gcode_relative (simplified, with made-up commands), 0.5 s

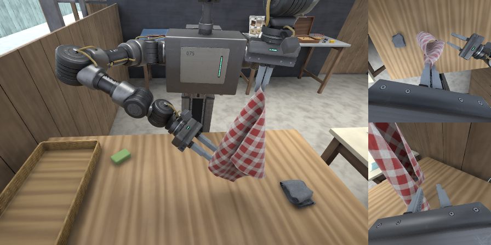R 548 15 245, 39 82 -42, 90 -43 0, 34. L 500 129 458, 0 0 -100, -26 -97 0, 2. Base. Camera 966 -69 683, -79 -1 -61, -4 100 3

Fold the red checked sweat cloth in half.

T2 G91 G1 X0.0 Y0.0 Z0.0 A0.0 B0.0 C0.0 S0.5
